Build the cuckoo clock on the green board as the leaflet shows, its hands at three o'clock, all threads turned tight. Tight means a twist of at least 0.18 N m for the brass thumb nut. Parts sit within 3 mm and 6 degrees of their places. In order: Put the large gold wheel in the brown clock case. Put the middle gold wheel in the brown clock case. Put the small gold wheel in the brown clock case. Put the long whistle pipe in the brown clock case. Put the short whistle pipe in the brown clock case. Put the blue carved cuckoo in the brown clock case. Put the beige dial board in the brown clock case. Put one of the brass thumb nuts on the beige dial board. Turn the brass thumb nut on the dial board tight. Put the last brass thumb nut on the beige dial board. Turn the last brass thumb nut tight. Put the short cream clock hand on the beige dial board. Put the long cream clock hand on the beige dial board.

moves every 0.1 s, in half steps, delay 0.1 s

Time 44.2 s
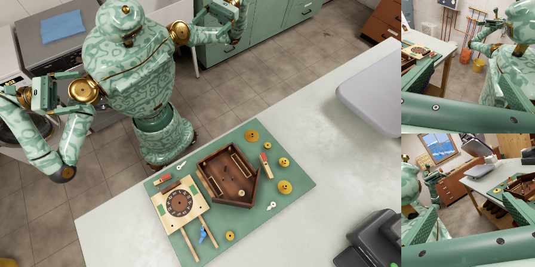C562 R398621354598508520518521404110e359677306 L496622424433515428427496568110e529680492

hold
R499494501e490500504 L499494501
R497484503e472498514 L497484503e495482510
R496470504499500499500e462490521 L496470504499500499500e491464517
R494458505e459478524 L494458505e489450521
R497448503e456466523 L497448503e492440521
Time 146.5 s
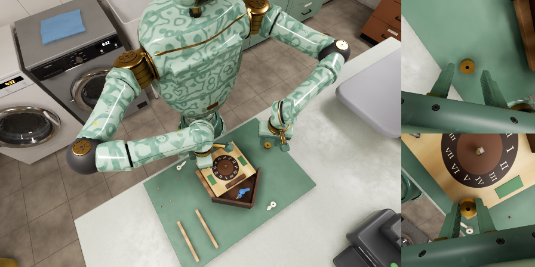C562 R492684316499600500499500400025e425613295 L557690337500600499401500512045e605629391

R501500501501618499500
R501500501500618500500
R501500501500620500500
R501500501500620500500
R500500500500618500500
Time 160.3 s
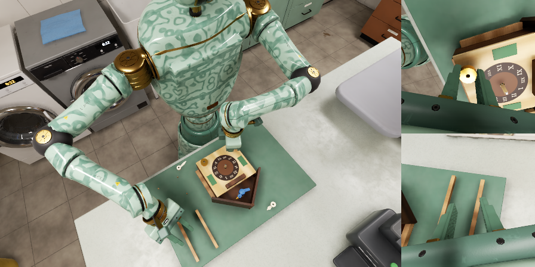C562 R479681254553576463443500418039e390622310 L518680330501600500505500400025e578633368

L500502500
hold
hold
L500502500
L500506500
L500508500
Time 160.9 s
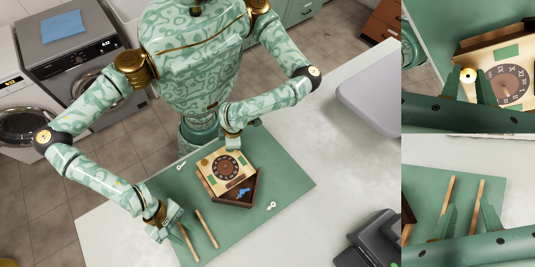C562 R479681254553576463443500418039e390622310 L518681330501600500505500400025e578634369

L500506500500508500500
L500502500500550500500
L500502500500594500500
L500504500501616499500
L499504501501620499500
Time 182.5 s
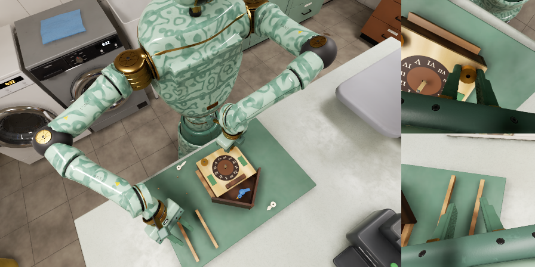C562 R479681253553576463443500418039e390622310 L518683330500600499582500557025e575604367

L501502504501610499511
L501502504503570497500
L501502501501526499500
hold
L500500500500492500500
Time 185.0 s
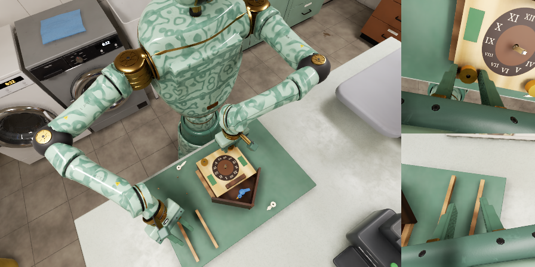C562 R479681254553576463443500418039e390622310 L518684330501600500429501429036e579623367

L499500501497382500500e498540504
L500500500499380501500
L500500500500382500500
L501500501500382500500
L499498501499382499500
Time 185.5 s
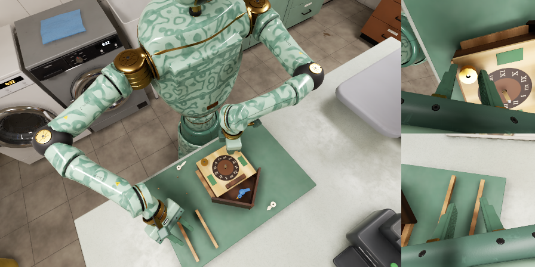C562 R479681254553576463443500418039e390622310 L518684330501600500531500405036e579633369

L499498501499390499500
L499500501500432500500
L500500500500474500500
hold
hold
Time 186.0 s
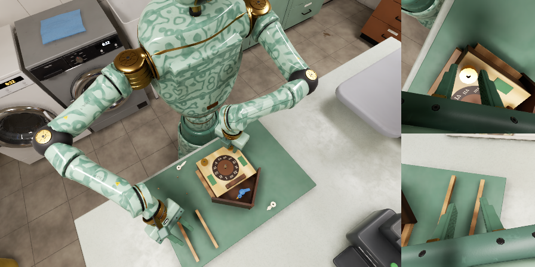C562 R479681254553576463443500418039e390622310 L518684330501600500582499442036e577637369

L500500503500502500464
hold
hold
hold
L501500501500508500500
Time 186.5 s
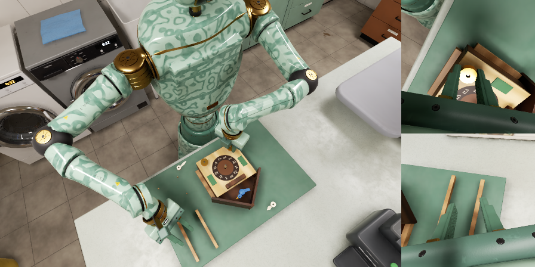C562 R479681254553576463443500418039e390622310 L518684330501600500581499442025e577637369

L500500503500546500500
L500500503500588500500
L500500503500612500500
L500500503501616499500
L500500503501614499500
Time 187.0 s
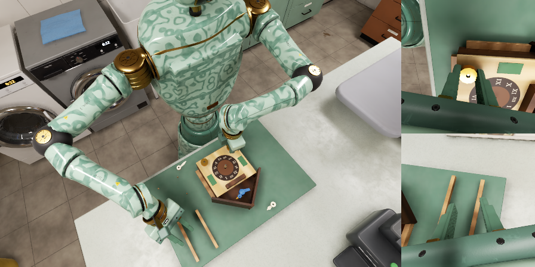C562 R479681254553576463443500418039e390622310 L518684330501600500519500402025e579630368

L501500501501616499500
L500500503501616499500e503472497
L500502503501614499500
L500502503501614499500
L500502503501616499500
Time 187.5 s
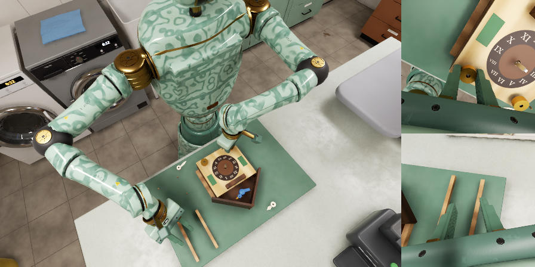C562 R479681254553576463443500418039e390622310 L518684330501600500424500435025e579622367

L500502503501614499500
L500502503501614499500
L500502503501614499500
L500502503501614499500
L500502503501614499500
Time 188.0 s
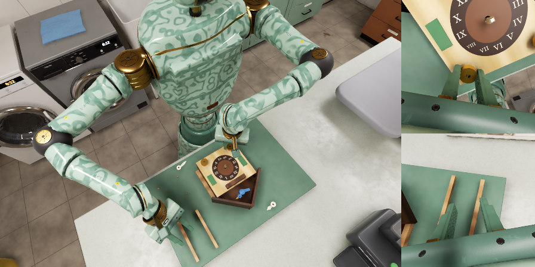C562 R479681254553576463443500418039e390622310 L518683330500600499406500534025e578614367

L500502503501616499500e492484497
L500502503501614499500
L500502503501614499500
L500502503501614499500
L500502503501614499500
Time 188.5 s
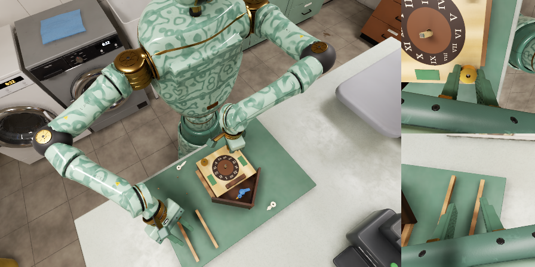C562 R479681254553576463443500418039e390622310 L518683330500600499484501599025e577609367

L500502503501614499500
L501504504501606499500
L501502504501568499500
L501502504501528499500
L498502504501508499500
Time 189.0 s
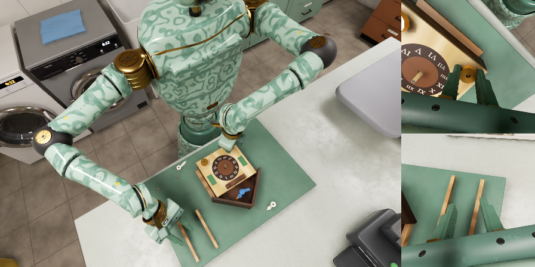C562 R479681253553576463443500418039e390622310 L518683329501600499552500585025e576605367

hold
L498502504501504499511
hold
L500502503
hold
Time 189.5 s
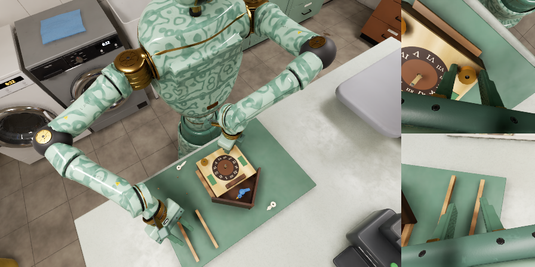C562 R479681254553576463443500418039e390622310 L518684330501600500554499584036e575606367

R500498503500498500500 L500496500
R497496514500494503500 L500486500
R494494529501486504500 L500474500500498500500
R489494556504472507500 L503468497501494501500
R483498583507460510500 L508466490503488506500
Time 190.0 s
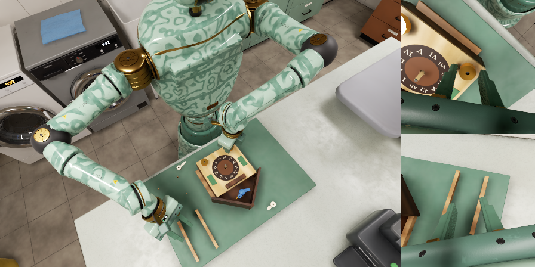C562 R478680260554579470452499412039e387621312 L518680330501600500552499585036e576603367

R481500598505448514500 L518470475504478510500
R480500602504442516497 L529480460506470513500
R481500601505438517500 L538490447509460519500
R480502600505438517500 L544496435507450523500
R481502601502438517500 L546498431504444526500
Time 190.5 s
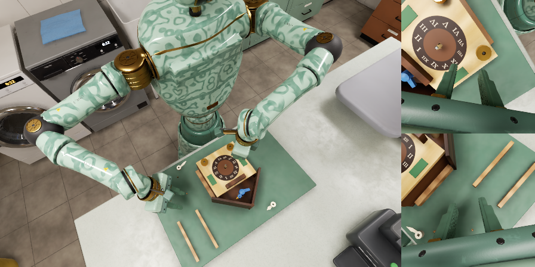C562 R472680286550586500502499400036e381620318 L527675318485599504523499597036e581607369

R481504601499438517500 L546498434502444528500
R480510600496440517500 L543500437499446528500
R480518597495444515500 L543502437497444527500
R485528581495452513500 L543504437493444525500
R489536562497462511500e509498486 L543504437489444526500
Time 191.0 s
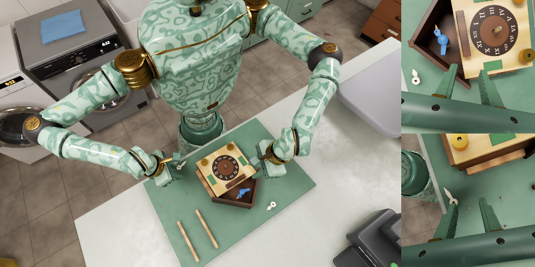C562 R468684310533593518551498414036e381621319 L539675301462592490472499596036e587617373

R491536538498474507500 L543508437486444526500
R495528518498484504500 L543512437485444525500
R498518507500492503500 L541518435483444520500
R500506503 L540526437481446520500
L534536448481452518500
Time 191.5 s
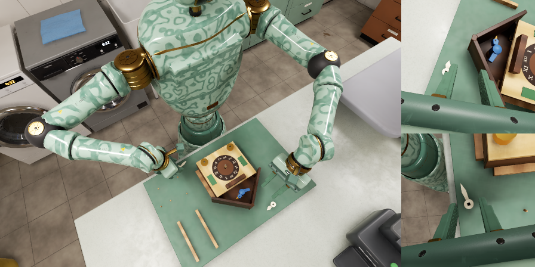C562 R466690316527594521563500422036e383621317 L550680284457579457429499570036e592629377

L524542461482458513500
L512538478485470508500
L505530490490480504500
L500514497494490503500
L497504500
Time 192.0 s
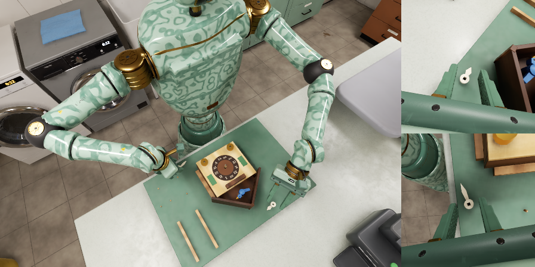C562 R466690316527594521563500422036e383621317 L554689278464571440414499551036e593638380

hold
hold
L500504500
L501512501
L501520501
L501526501
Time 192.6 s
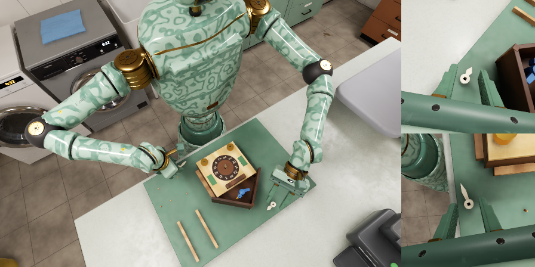C562 R466690316527594521563500422036e383621317 L554691278464571439414500551036e592639380

L500524500
L500516500
hold
hold
L501500501499500499464
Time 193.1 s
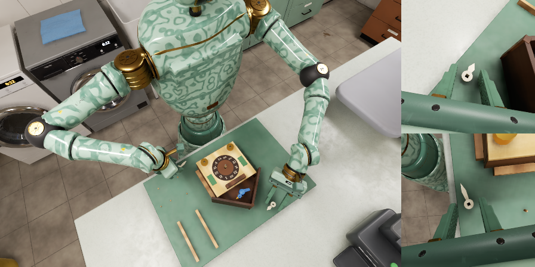C562 R466690316527594521563500422036e383621317 L555695278464571439414500551036e591641380

hold
L499500501500500500500
hold
hold
hold
L500486500
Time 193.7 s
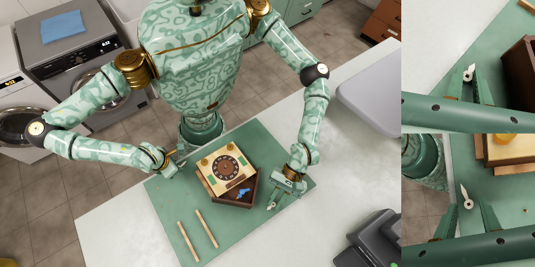C562 R466690316527594521563500422036e383621317 L555695278464571439414500551016e591641380

L499472501
L494448505500502500500
L485432513500504500500
L471430524500504500500
L456438535500506500500
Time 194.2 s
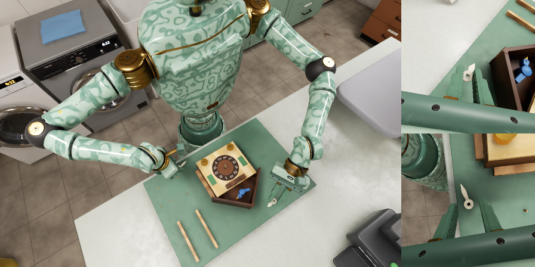C562 R466690316527594521563500422036e383621317 L551682281463571439415500552016e595634382

L438446545
L427456553501506501500
L419468560501508501500
L416478563500508500500
L416486563500508500500
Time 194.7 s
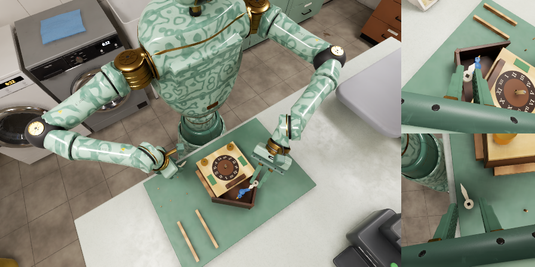C562 R466690316527594521563500422036e383621317 L532671295460571442418501557016e598627383

L416492563
L422496557501506501500
L431500549500506500500
L452508536
L474514521500502500500
